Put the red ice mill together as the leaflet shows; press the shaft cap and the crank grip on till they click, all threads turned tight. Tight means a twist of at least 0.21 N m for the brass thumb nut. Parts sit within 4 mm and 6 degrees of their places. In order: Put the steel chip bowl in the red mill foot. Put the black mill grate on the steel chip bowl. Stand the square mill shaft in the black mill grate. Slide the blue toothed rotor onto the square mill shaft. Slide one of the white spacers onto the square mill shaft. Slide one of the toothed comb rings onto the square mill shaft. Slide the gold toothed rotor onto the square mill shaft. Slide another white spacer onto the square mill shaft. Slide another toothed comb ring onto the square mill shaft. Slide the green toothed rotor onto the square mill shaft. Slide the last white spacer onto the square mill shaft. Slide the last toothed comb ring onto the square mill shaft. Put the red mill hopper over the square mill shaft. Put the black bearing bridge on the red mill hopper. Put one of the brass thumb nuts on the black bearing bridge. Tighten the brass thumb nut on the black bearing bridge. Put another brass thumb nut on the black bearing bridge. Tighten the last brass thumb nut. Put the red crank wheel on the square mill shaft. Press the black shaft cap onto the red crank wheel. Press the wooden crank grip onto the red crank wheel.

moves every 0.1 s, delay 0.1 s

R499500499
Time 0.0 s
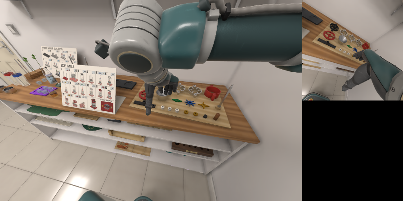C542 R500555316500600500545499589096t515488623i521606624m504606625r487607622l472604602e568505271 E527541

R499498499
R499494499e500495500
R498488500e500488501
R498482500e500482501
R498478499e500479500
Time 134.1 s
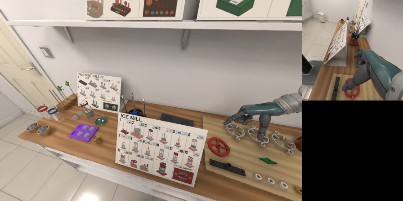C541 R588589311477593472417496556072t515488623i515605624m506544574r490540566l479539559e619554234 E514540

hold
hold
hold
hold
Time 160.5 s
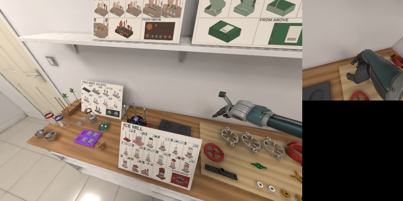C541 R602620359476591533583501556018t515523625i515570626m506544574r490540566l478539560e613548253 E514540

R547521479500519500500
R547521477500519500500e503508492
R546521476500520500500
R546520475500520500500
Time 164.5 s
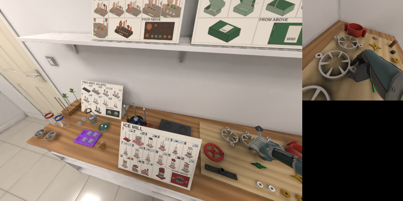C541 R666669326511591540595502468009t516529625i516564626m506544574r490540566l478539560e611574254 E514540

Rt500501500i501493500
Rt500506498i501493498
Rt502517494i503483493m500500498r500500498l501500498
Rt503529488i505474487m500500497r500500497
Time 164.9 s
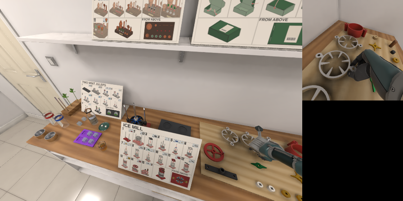C541 R666669326511591540595502468005t515531625i516559626m506544574r490540566l478539560e611574254 E514540

Rt504532486i506471485m500500497l501501497
Rt503527489i505475488m500500497r500500497
Rt502519493i503482492m500500497r500500497l501500497
R499499499t502514495i502487495m500500497r500500497l500500498
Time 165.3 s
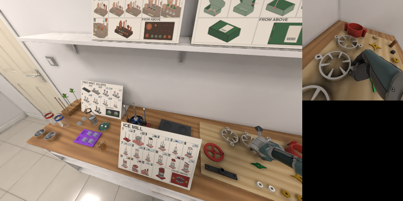C541 R666669326511591539595502468000t515535624i516556625m506544571r490540563l479540557e611574254 E514540

Rm500500497r500500497l500500498
Rm500500497r500500497l500500498
R498500499
Rm500500497r500501497l500501498
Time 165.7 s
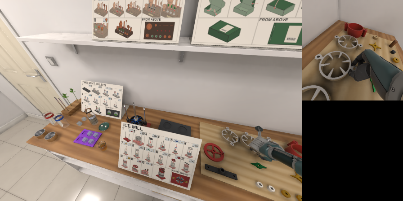C541 R666669326511591540595502468000t515535624i516557625m506544567r490540559l479540554e611574254 E514540

hold
R498497499t503518494i503483493m500500497
R498493499t504521492i504480491m500501498r499501499l500501499
R499487499t503520493i503481492m500501498
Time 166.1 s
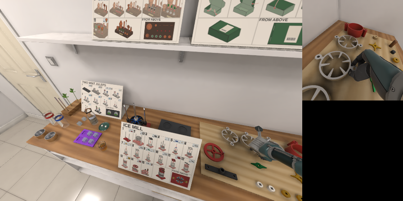C541 R666669326511591539595502468000t515535624i516557625m506544564r491541557l479541552e611574254 E514540

R499481499t503515495i503486495r499501499l500501499
R499479499r500502499
R499481499t503516494i503484493
R499488499t503519492i503480491r500501500
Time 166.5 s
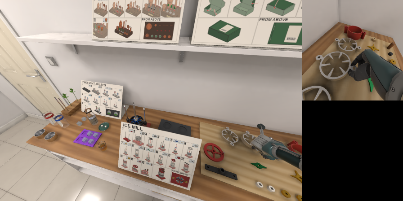C541 R665663326511591539595502468001t515535624i517557625m506545562r490542556l478542551e613571251 E514540

Rt504523491i504477489
Rt504526489i505474488
R499498500t505529487i506472485
Rt506532485i507469483
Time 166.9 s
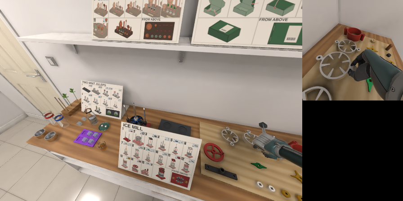C541 R666661326511591539595502468001t515535624i516557625m506545562r490543556l478542551e613570250 E514540

hold
Rt506533484i507469483
hold
Re499499504
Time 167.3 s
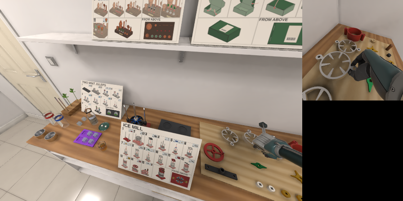C541 R666661326511591539595502468000t515536624i516556625m506545562r490543556l478542551e613570250 E514540

Re498495505
Re498494508
Re498495509
hold
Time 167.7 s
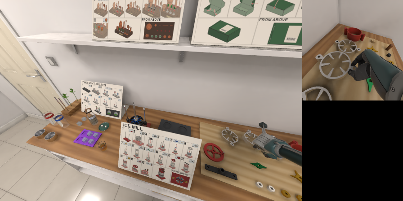C541 R666661326511591539595503468000t515536624i516557625m506545562r490543556l478542551e613568252 E514540

hold
hold
R498487498
R496475499
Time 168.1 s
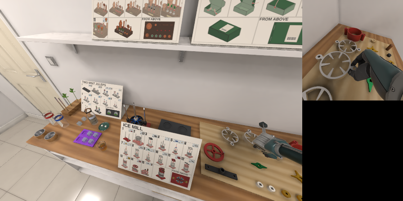C541 R666660326511591539595503468000t515536624i516557625m506545562r490543556l478542551e613566253 E514540

R489462503501499500500
R480457506501497500500
R468458510501496499500
R458464512501495499500
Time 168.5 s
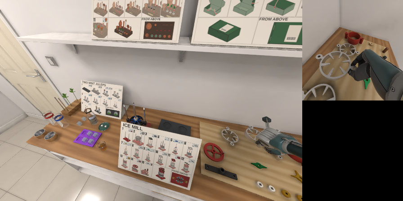C541 R662648327510591540595503470000t515536624i516557625m506545562r490543556l478542551e616560247 E514540

R452468514501494500500
R451469515500493500500
R451470515500492500500
R450472516501492500500
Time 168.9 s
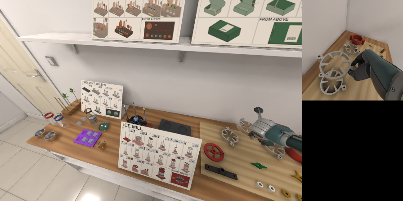C541 R644634333507591541597502477000t515536624i516557625m506545562r490543556l478542551e617555244 E514540

R449473516501491500500e497489509
R449475517501490500500e496488512
R449476518501489500500e495489514
R448478517501488500500
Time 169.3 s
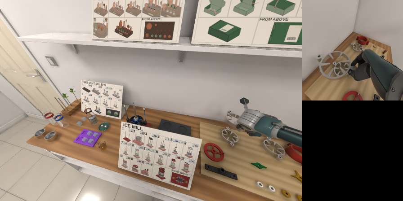C541 R623623340503591542599502490000t515536624i516557625m506545562r490543556l478542551e616551247 E514540

R448478517501488500500
R448479518501487500500
R447480518501487500500e491491520
R446481517501486500500e489489522
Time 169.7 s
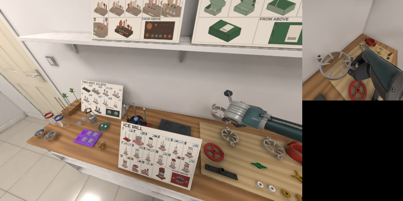C541 R603615347495590543600502507000t515536624i516557625m506545562r490543556l478542551e613548253 E514540

R446482516501485500500e488490522
R446483516501485501500e488493521
R446483515501485501500e487493521
R446483515501484501500e486493521
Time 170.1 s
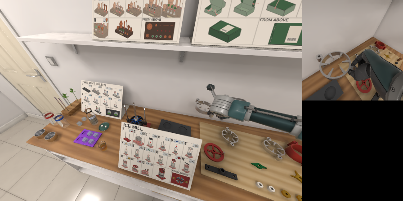C541 R581608354487590541596502527000t515536624i516557625m506545562r490543556l478542551e609544262 E514540

R445484513501484500500e485492521
R445485513501484500500e484493521
R444486512501483500500e483494521
R444486511501483501500e482493520
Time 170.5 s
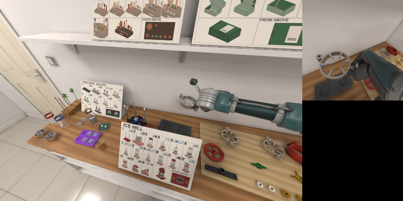C541 R558602360478590538588501548000t515536624i516557625m506545562r490543556l478542551e602540271 E514540

R444486509501483501500e482494519
R444488508501483501500e481495519
R443489507501482501500e481498519
R442490506501481501500e479497519
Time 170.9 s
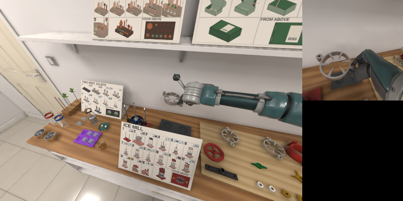C541 R536597364469590532574502567000t515536624i516557625m506545562r490543556l478542551e594537280 E514540

R442492503501481501500e479498518
R443491502501481501500e477499518
R442492501501481501500e476500518
R442492502501481501500e474501518
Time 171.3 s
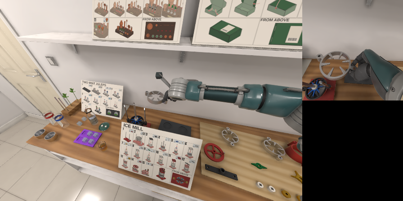C541 R512594365461589523553502585000t515536624i516557625m506545562r490543556l478542551e585536287 E514540

R443495501501481501500e474502517
R447500501501482501500e474505516
R460510501501487501500
R475520501501492501500
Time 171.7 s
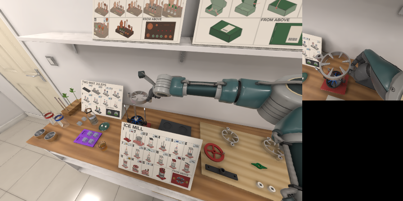C541 R489592366456589512529501596000t515536624i516557625m506545562r490543556l478542551e574536294 E514540

R489524501
R496521500
R499511499
hold
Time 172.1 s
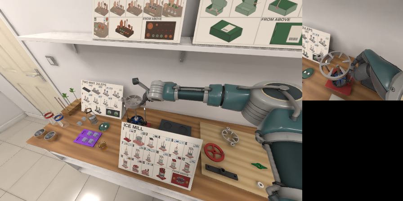C541 R483601367455589509522501598000t515536624i516557625m506545562r490543556l478542551e570542298 E514540

R499499499
hold
hold
hold
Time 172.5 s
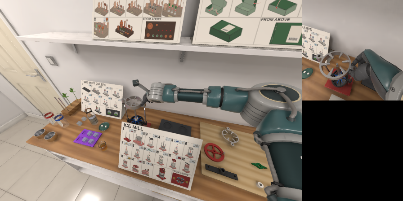C541 R483602367455589510522501598000t515536624i516557625m506545562r490543556l478542551e570543298 E514540

hold
hold
hold
R500500498
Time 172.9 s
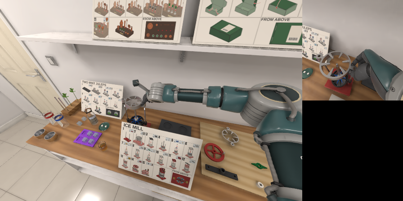C541 R483602367455589510522501598000t515536624i516557625m506545562r490543556l478542551e570543298 E514540

hold
hold
hold
R498500499500499499500
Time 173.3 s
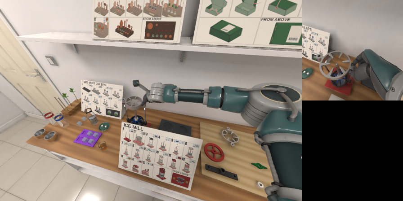C541 R483602366455589510522501598000t515536624i516557625m506545562r490543556l478542551e570543298 E514540

R498502498500500497500
R498503498501500496500
R498503497501500496500
R498501498500500497500
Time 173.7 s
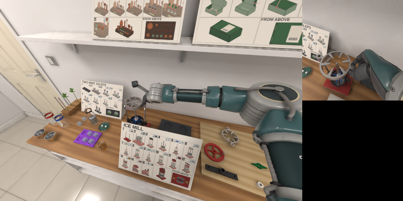C541 R483603366458590510522500598000t515536624i516557625m506545562r490543556l478542551e569543298 E514540

hold
hold
hold
hold
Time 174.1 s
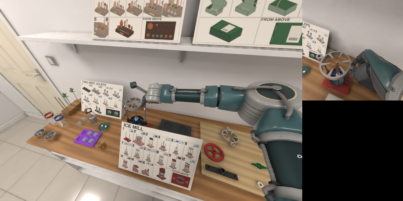C541 R483603366460591510522499598000t515536624i516557625m506545562r490543556l478542551e568542299 E514540

R500501499
R500503499501501500500
R500505499
R499505499e498500501
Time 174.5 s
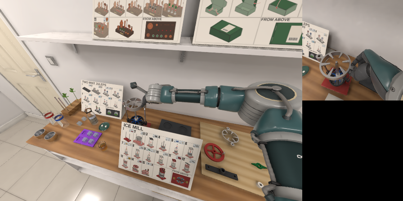C541 R483604366460591510522499597000t515536624i516557625m506545562r490543556l478542551e568543299 E514540

R499506499e499502501
R498506499e499504501
hold
R499501499
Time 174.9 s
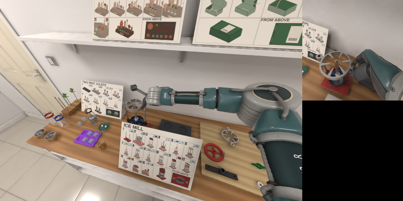C541 R483607366460591511523499597000t515536624i516557625m506545562r490543556l478542551e568544299 E514540

hold
hold
hold
R499508499
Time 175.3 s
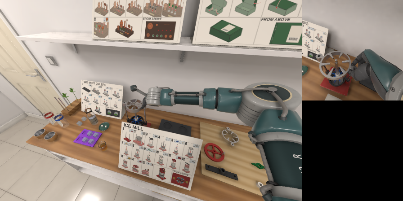C541 R483607366460591511523499597000t515536624i516557625m506545562r490543556l478542551e568544299 E514540

R499518499
R499528499
R499533500e495519504
R499536500
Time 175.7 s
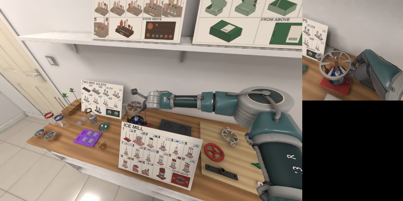C541 R483614366460591510523499597000t515536624i516556625m506545562r490543556l478542551e568548300 E514540

R499536499
R500536499
R500535500
R500533500e494523501
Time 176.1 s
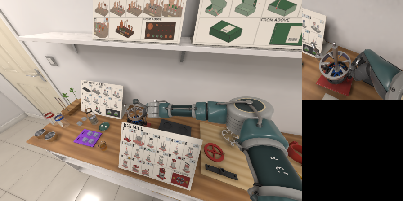C541 R483629366460591510522499597000t515536624i516556625m506545562r490543556l478542551e566558301 E514540

R500529500e494517501
R500521500
R499513500
hold
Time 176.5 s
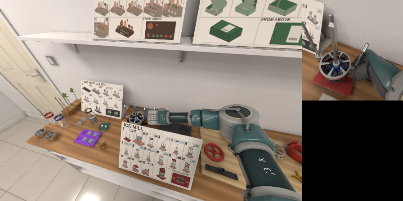C541 R483641366461591510522499597000t516536624i516556625m506545562r490543556l478542551e564565301 E514540

R500501500
hold
hold
Rt503517494i503483493
Rt499500500i500499500
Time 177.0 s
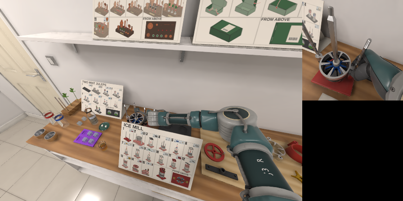C541 R483643366460591510522499597000t515536624i516556625m506545562r490543556l478542551e564567301 E514540

Rt500499500i500501500
Rt500499500i500502500
R499499499t501499500i500502500
Rt501499499i500503499
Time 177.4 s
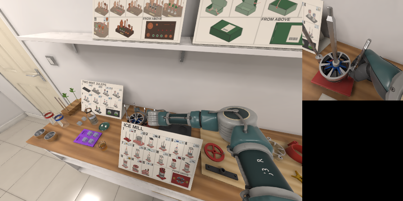C541 R484642367460591510522499597004t515532625i516558625m506545562r490543556l478542551e564567301 E514540

Rt500493499i499509500m500499504r500498504l500499503
Rt500491500i499512500r500499503
Rt500491500i499508501m500499508r500498507l501498506
R499500499t500497500m500500505r500500504l500499503
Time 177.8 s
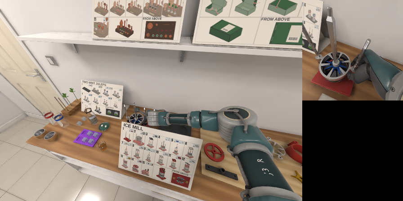C541 R483642366460591511522499597016t515525624i515568625m507544566r490542559l478541553e564567301 E514540

R499495499t500501500m500500503r500500504l500500503
R499486499i500499500m500500502r500500502l500500502
R503473498500501500500m500500502r500500502
R510463496500502500500m500500502e513473497
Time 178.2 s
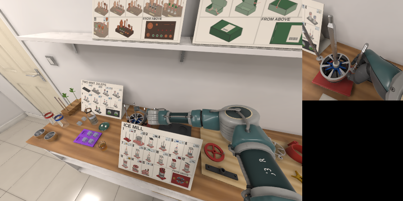C541 R483639366460591511523498597017t515524624i515570626m507544571r490541564l478540558e564565301 E514540

R523462493500504499500m500500502r500499501l501500501
R536469489500506499500m500500502r500499501
R545477487499507499500e536481481
R549481487500507500500m500500502r500500501l500499501e537484478
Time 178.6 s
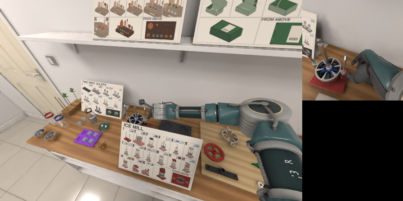C541 R495625363462591513529498596017t515525624i515569626m507543573r490540565l479540559e573555298 E514540

R549483486500507499500r500500501e537485475
R549483485500508499500e535486473
R548484485500508499500e532488472
R548483485500508499500e532489469
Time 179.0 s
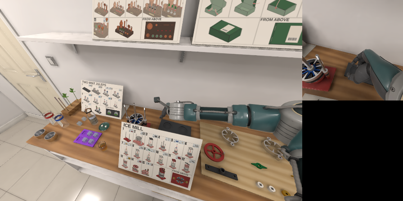C541 R515618358464591518540498592017t515525624i515569626m507543575r490540566l478539560e588549288 E514540

R549483485499508499500e532491466
R549483485499508499500e530491464
R549483485500508499500e527491463
R548484484500508499500e525491461
